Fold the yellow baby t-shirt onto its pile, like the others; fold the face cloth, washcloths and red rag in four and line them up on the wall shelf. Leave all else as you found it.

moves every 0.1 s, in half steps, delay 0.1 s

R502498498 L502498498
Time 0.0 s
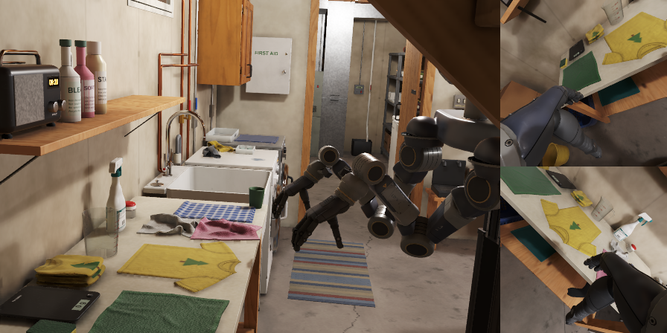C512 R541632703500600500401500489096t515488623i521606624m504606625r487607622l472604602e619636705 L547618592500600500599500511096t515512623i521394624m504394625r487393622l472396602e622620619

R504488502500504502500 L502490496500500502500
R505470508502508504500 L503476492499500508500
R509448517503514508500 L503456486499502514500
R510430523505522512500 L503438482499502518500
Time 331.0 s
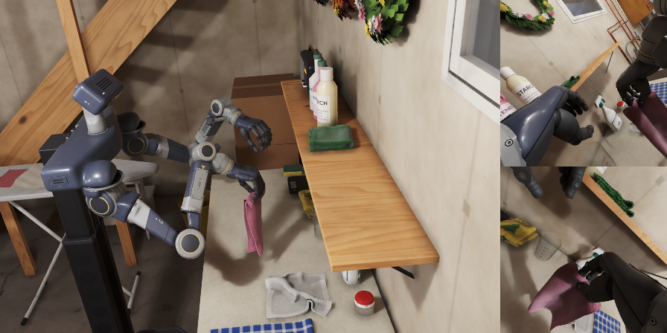C528 R480714609520598501598480502000t518544623i526557626m504556626r487550622l473552609e427723555 L487688645537584461442554561030t515476624i521431626m504431625r487430622l472428609e418721710

R498492500e500492500 L496492499e499492504
R498480500e500480500 L496480499e499480504
R496468499e500468500 L498468500e500468502
R496458499e500460500 L498458500e500460500
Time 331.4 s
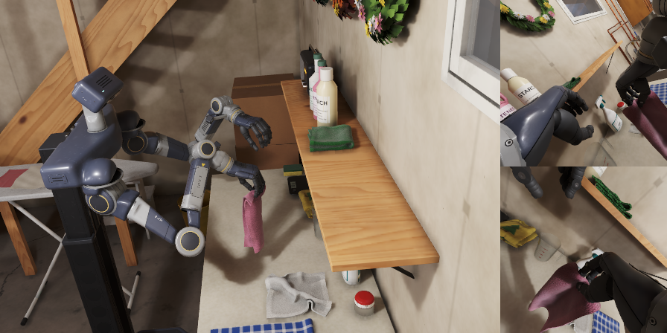C528 R480712609520598501598480502000t518544623i526557626m504556626r487550622l473552609e427721555 L487686645537584461442554561030t515476624i521431626m504431625r487430622l472428609e418719710

R496448499e504452501 L496448499e502454498
R498448500e503452503 L497446497e504452499
R498450500e503454503 L498450498e502454498
R498454500e500456500 L498456500e500458500
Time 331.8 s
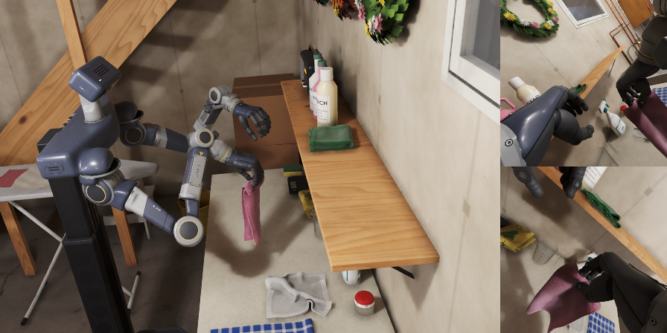C528 R480702609520598501598480502000t518544623i526557626m504556626r487550622l473552609e427712555 L487675645537584461442554561030t515476624i521431626m504431625r487430622l472428609e419709710

R498458500e500458500 L498458500e498460500
R498458500e500460500 L496458499e498460500
R497458497e500458500 L496458499e500460500
R497456497e500458500 L496458499e500460500
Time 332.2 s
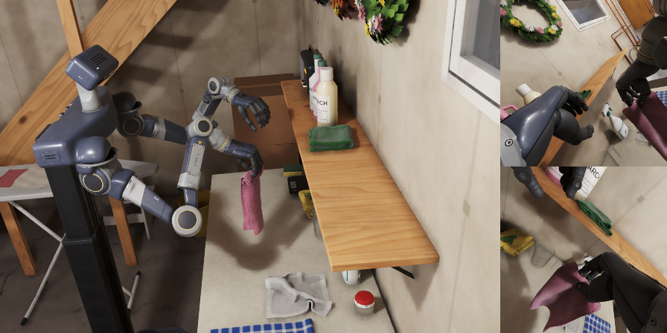C528 R480691609520598501598480502000t518544623i526557626m504556626r487550622l473552609e427702555 L487665645537584461442554561030t515476624i521431626m504431625r487430622l472428609e419700710

R496458499e500458500 L498458500e500460498
R498458500e500460500 L498458500e500460498
R498462500e498462500 L498460500e498462500
R498458500e500458500 L496458499e498460500
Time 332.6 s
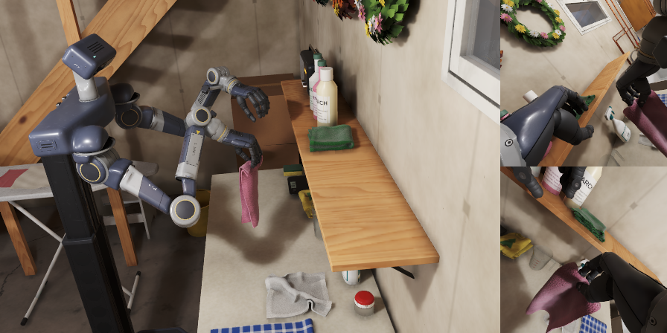C528 R480683609520598501598480502000t518544623i526557626m504556626r487550622l473552609e427693555 L487657645537584461442554561030t515476624i521431626m504431625r487430622l472428609e419691710

R496456499e500458500 L496458499e498460500
R496456499e500458500 L496458499e500460500
R496462499e498462500 L496462499e498464500
R498472500e495468497 L496470499e494470499
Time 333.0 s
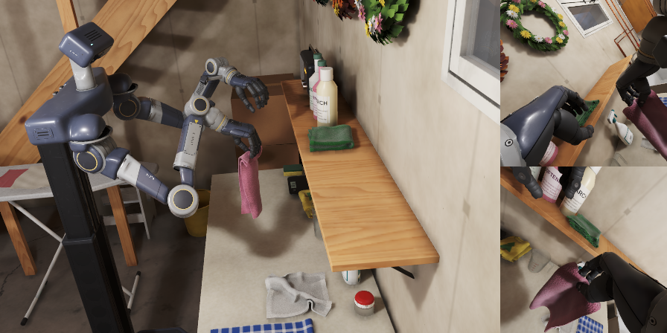C528 R480673609520598501598480502000t518544623i526557626m504556626r487550622l473552609e427684555 L487647645537584461442554561030t515476624i521431626m504431625r487430622l472428609e419682710

R498486500 L498484498e496484499
hold
L498498500
hold
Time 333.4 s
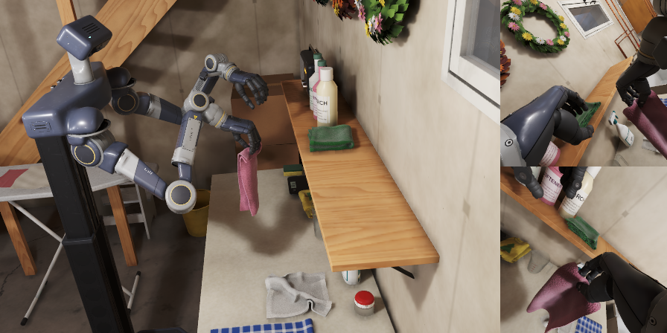C528 R480671609520598501598480502000t518544623i526557626m504556626r487550622l473552609e426680555 L487645645537584461442554561030t515476624i521431626m504431625r487430622l472428609e418678710

hold
hold
hold
hold
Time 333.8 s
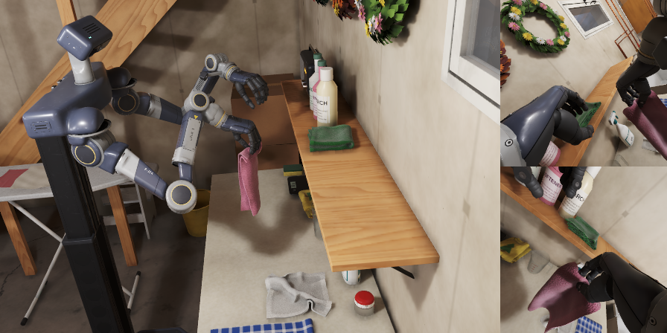C528 R480670609520598501598480502000t518544623i526557626m504556626r487550622l473552609e426680555 L487644645537584461442554561030t515476624i521431626m504431625r487430622l472428609e418678710

hold
hold
hold
hold
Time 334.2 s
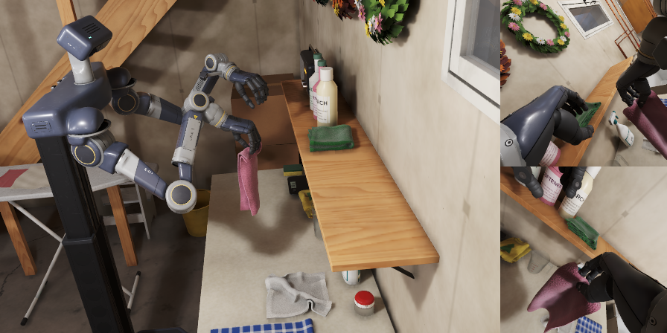C528 R480670609520598501598480502000t518544623i526557626m504556626r487550622l473552609e426680555 L487644645537584461442554561030t515476624i521431626m504431625r487430622l472428609e418678710

hold
hold
hold
hold
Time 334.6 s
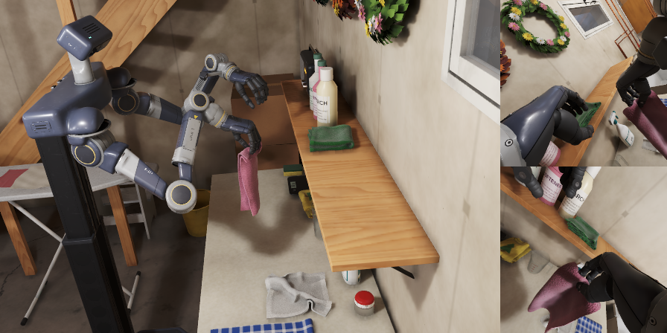C528 R480670609520598501598480502000t518544623i526557626m504556626r487550622l473552609e426680555 L487644645537584461442554561030t515476624i521431626m504431625r487430622l472428609e418678710

hold
hold
hold
hold
hold
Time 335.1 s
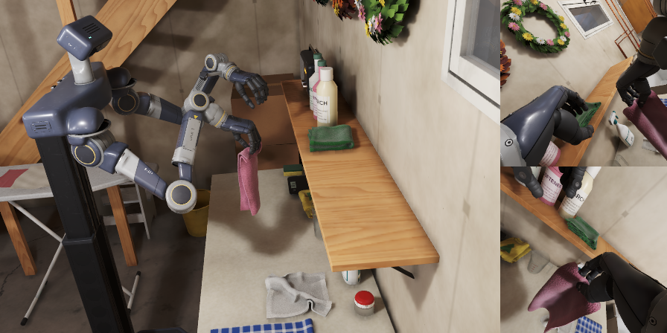C528 R480670609520598501598480502000t518544623i526557626m504556626r487550622l473552609e426680555 L487644645537584461442554561030t515476624i521431626m504431625r487430622l472428609e418678710

hold
hold
hold
hold
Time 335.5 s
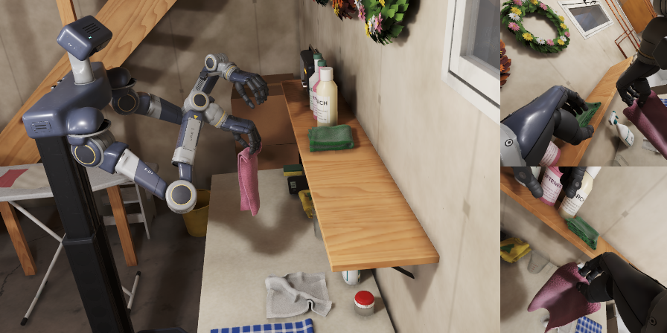C528 R480670609520598501598480502000t518544623i526557626m504556626r487550622l473552609e426680555 L487644645537584461442554561030t515476624i521431626m504431625r487430622l472428609e418678710

hold
R503492488500500498500
R511484478499500496500
R519476467499500494500
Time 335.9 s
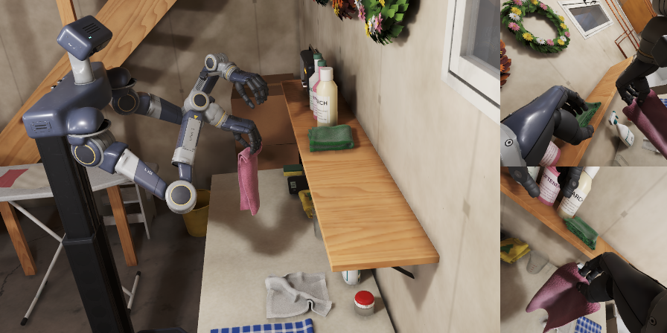C528 R480670609521598501598479502000t518544623i526557626m504556626r487550622l473552609e426680554 L487644645537584461442554561030t515476624i521431626m504431625r487430622l472428609e418678710

R525470458500500492500
R528468453502500492500
R528468453502500492500
R526470452500500492500
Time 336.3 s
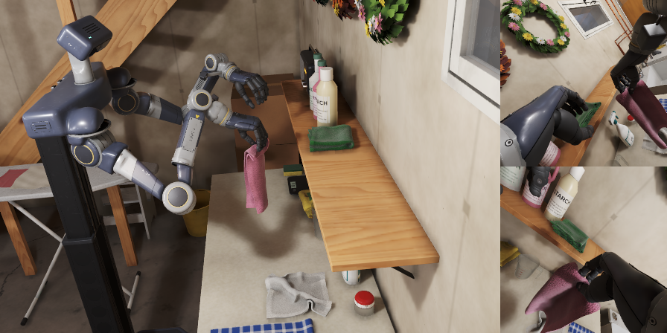C528 R487663599526597501596474502000t518544623i526557626m504556626r487550622l473552609e426678550 L487644645537584461442554561030t515476624i521431626m504431625r487430622l472428609e418678710

R528468455500500492500
R528468455500500492500
R528470457500500492500
R535474462500500492500e498486479
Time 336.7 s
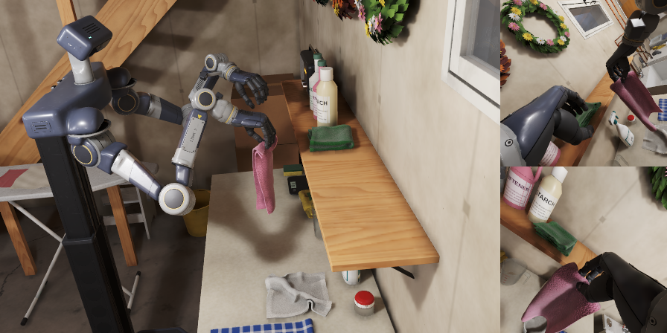C528 R494657589532595500595468503000t518544623i526557626m504556626r487550622l473552609e425676545 L487644645537584461442554561030t515476624i521431626m504431625r487430622l472428609e418678710

R543480470500500492500
R551488480502500492500
R556494487502500492500
R557494490499500494500
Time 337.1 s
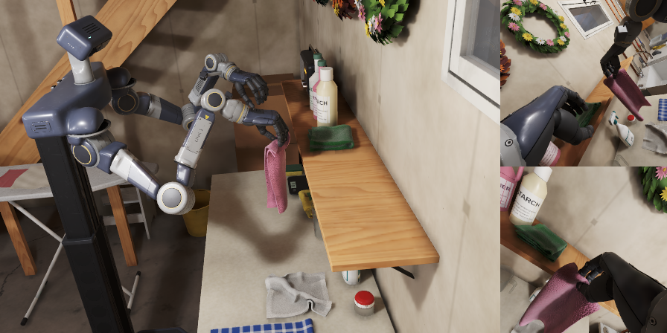C528 R504653583537593501593463502000t518544623i526557626m504556626r487550622l473552609e425673543 L487644645537584461442554561030t515476624i521431626m504431625r487430622l472428609e418678710

R557494490499500494500
R557494490502502492500
R557498492502500492500
R556500498500500492500
